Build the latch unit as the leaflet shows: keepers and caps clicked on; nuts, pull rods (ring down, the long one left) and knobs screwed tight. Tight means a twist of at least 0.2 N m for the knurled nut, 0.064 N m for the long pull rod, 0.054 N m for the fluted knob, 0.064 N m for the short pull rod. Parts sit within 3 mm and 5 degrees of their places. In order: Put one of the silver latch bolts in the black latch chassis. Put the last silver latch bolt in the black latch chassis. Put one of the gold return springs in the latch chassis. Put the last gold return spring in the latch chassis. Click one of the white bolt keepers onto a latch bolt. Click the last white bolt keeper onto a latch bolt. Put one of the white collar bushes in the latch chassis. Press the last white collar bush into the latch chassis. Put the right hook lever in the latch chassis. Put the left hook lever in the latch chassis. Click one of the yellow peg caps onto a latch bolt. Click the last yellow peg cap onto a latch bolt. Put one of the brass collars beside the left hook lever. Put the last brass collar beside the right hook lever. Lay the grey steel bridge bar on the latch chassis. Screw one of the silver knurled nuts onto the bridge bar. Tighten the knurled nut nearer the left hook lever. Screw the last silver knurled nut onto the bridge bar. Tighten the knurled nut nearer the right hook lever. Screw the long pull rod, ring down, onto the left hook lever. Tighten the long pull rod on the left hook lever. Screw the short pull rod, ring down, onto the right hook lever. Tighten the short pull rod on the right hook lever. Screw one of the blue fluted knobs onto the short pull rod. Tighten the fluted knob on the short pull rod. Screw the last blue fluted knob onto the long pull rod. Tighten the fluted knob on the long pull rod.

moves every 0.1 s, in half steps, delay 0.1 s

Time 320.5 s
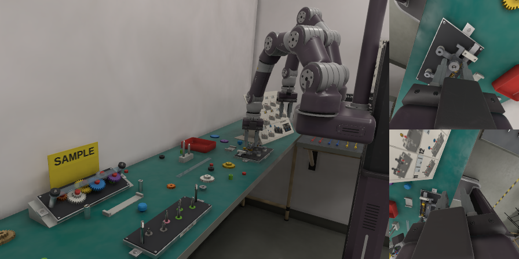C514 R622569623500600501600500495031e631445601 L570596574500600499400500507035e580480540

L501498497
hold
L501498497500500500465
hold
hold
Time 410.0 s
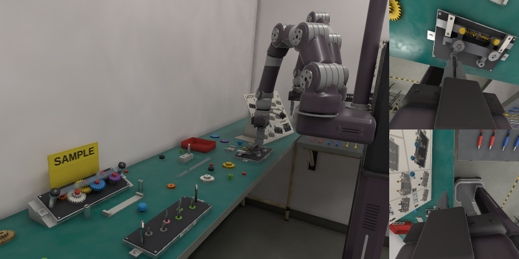C514 R642569639500600501594500466031e644448609 L579591569500600500554500584009e586472538

L501498497500620500500
L501498497500618500500
L501498497500618500500
L501498497500618500500
L501498497500618500500
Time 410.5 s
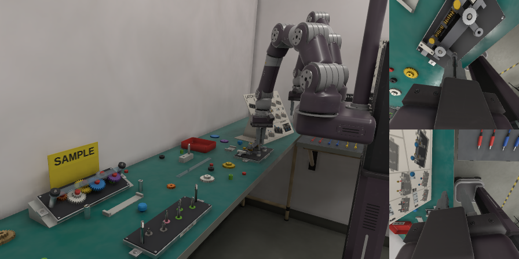C514 R642569639500600501594500466031e644448609 L579591569501600499599499488009e585472538

L501498497500618500500
L501498497501618502500
L501498497503618501500
L502498499500618500500
L501498497500618500500
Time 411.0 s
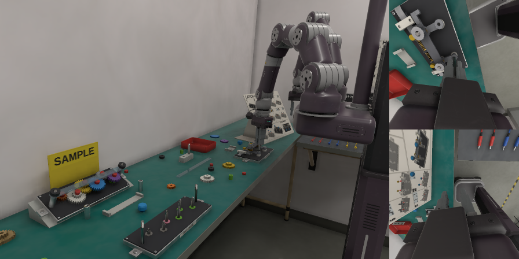C514 R642569639500600501594500466031e644448609 L579591568500600499533499406009e585472538

L501498497500620500500
L501498497500618500500
L502498499502618499500
L501498497502614499500
L501498497500578500500
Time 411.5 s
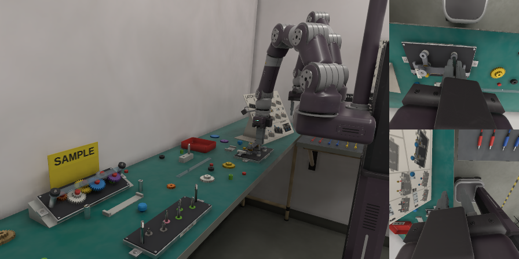C514 R642569639500600501594500466031e644448609 L579591569500600499430499429009e586472538

hold
hold
L501498497502500499500
hold
hold
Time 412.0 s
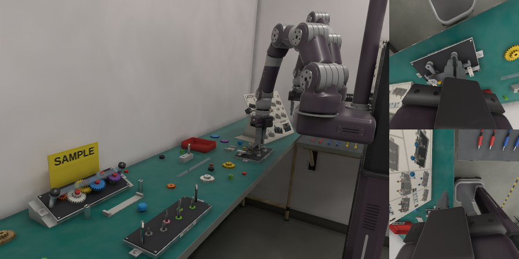C514 R642569639500600501594500466031e644448609 L579591569500600499410500457009e586472538

L501498497500500500514
L501498497500500500510
hold
hold
L501498497501498502500
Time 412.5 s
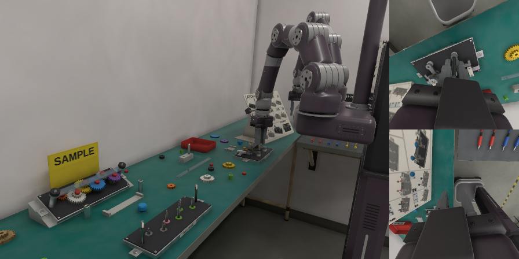C514 R642569639500600501594500466031e644448609 L579591568501600499410500457019e585472538

L501498497500460500500
L501498497500412500500
L499500498500388500500
L502500499500382500500
L502498499500382500500
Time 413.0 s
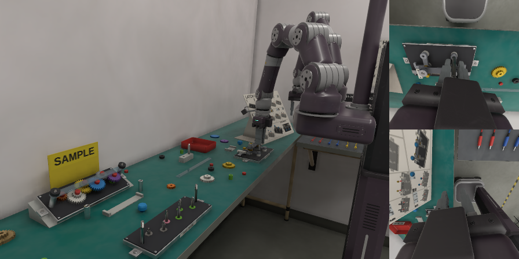C514 R642569639500600501594500466031e644448609 L579591569500600499445500417019e585472538

L501498497500382500500
L501498497500382500500
L501498497500382500500
L501498497500382500500
L501498497500382500500
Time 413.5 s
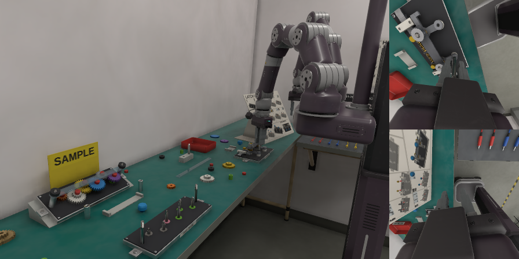C514 R642569639500600501594500466031e644448609 L579591569500600500551499414019e585472538

L501498497500380500500
L501498497500382500500
L501500497500382500500
L501500497500382500500
L501498497502382499500
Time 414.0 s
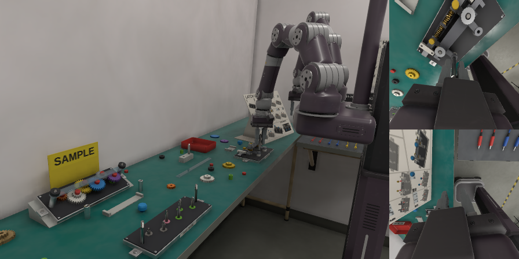C514 R642569639500600501594500466031e644448609 L579591569500600500600500508019e586472538

L501498497502382499500
L501498497500382500500
L501498497500382500500
L502498499502382499500
L501498497502382499500
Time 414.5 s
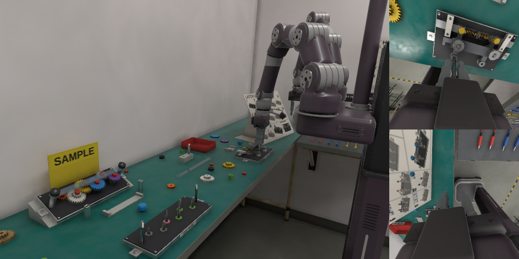C514 R642569639500600501594500466031e644448609 L579591569500600499536501593019e586472538

L501498497500382500500
L501500497500382500500
L501500497500382500500
L499498498500382500500
L500498500500382500500
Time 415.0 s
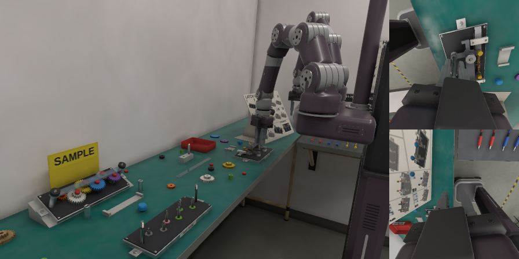C514 R642569639500600501594500466031e644448609 L579591568500600499433501574019e586472538

L502498499501386502500
L501498497501422502500
L501498497500468500500
hold
hold
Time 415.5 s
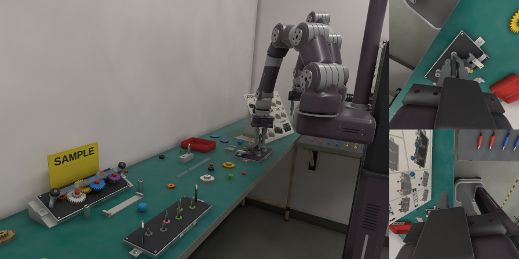C514 R642569639500600501594500466031e644448609 L579591569500600499400500503019e586472538

L501498497503502501481
hold
L501498497500500500500
hold
L501498497500518500500
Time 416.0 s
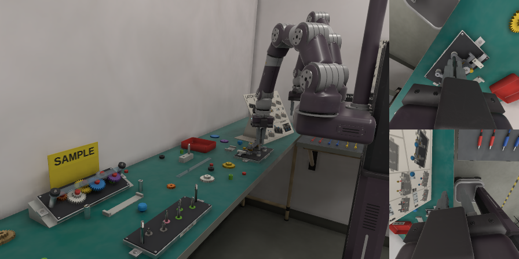C514 R642569639500600501594500466031e644448609 L579591569500600500400500503009e586472538

L501498497500564500500
L501498497500604500500
L501498497500616500500
L501498497500618500500
L501498497500620500500
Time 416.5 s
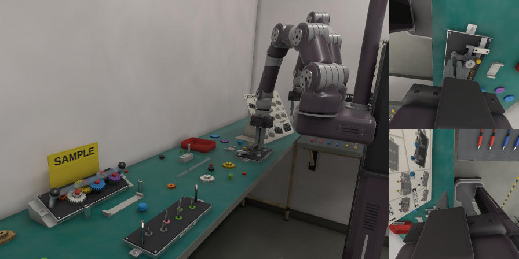C514 R642569639500600501594500466031e644448609 L579591569500600499422500563009e586472538

L501498497500618500500
L499500498500618500500
L499498498500618500500
L501498497500618500500
L502498499500618500500
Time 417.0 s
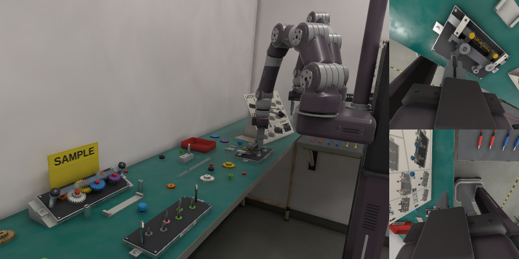C514 R642569639500600501594500466031e644448609 L579591568500600499523501597009e585472538

L502498499500620500500
L501498497502618499500
L501498497502618499500
L501500497501620502500
L501500497501620502500
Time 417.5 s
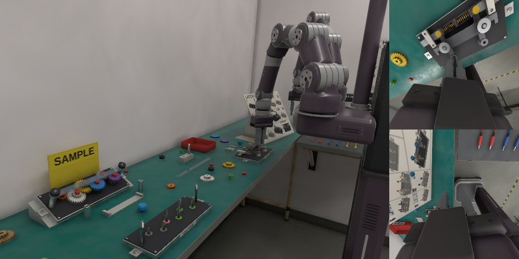C514 R642569639500600501594500466031e644448609 L579591569501600500598499522009e585472538

L501498497500620500500
L501498497500618500500
L501500497500618500500
L501500497500618500500
L501500497500620500500
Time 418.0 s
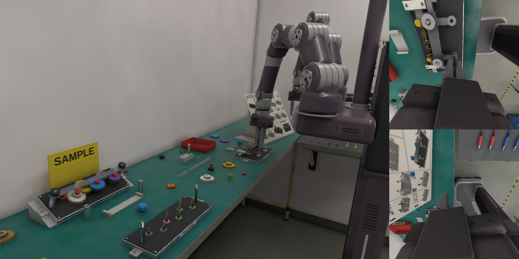C514 R642569639500600501594500466031e644448609 L579591569501600499562499422009e585472538

L501498497500618500500
L501498497500618500500
L501498497500618500500
L501498497500618500500
L501498497500618500500
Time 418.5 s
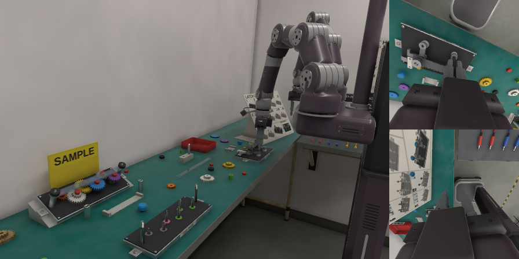C514 R642569639500600501594500466031e644448609 L579591569500600499456499410009e586472538

L502498499500602500500
L502498499502556499500
hold
hold
L501498497500500500514
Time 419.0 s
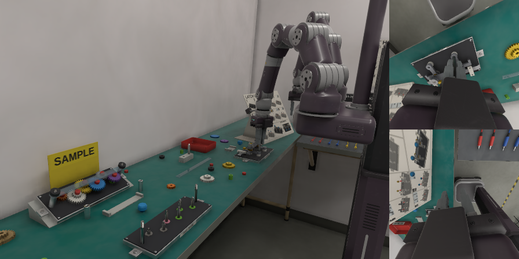C514 R642569639500600501594500466031e644448609 L579591569500600499409500459009e586472538

L501498497500500500510
L501498497500496500500
L501498497500460500500
L501500497500416500500
L501500497500392500500
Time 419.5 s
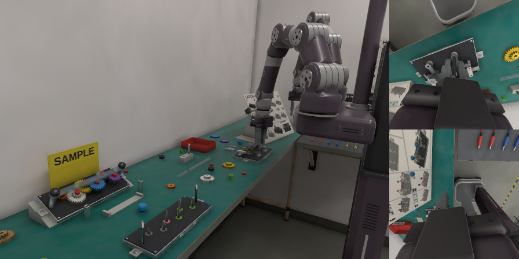C514 R642569639500600501594500466031e644448609 L579591569500600499414500448019e586472538

L501498497500388500500
L501498497500388500500
L501498497500386500500
L501498497500386500500
L501498497500386500500
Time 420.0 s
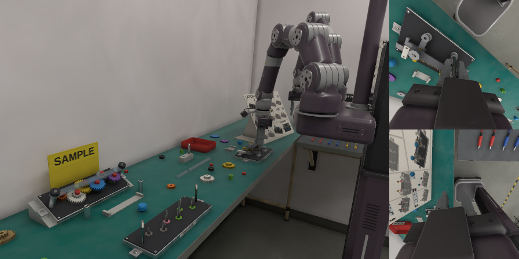C514 R642569639500600501594500466031e644448609 L579592569500600499502499400019e585472538

L501498497500386500500
L501498497500388500500
L501500497500386500500
L501500497500386500500
L501498497499386498500
